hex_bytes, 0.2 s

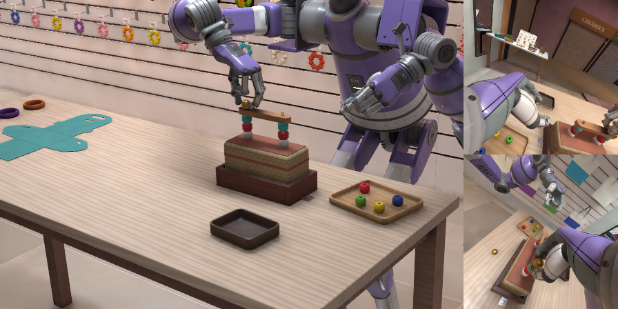R 6 531 1696, 0 100 1, 76 1 -65, 29, tips 15 25 124, 24 69 126, 6 69 126, -10 40 64. L 219 510 1556, -78 57 25, 30 0 95, 22, tips 15 -21 125, 15 -73 125, 6 -44 74, -10 -40 66. Base. Camera 736, -2 36 93, 100 5 0

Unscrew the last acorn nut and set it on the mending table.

803802805805809C01B1D80080080080080080080080080080080080C800800800800800800C49800800800800800800800800800800800800800800800
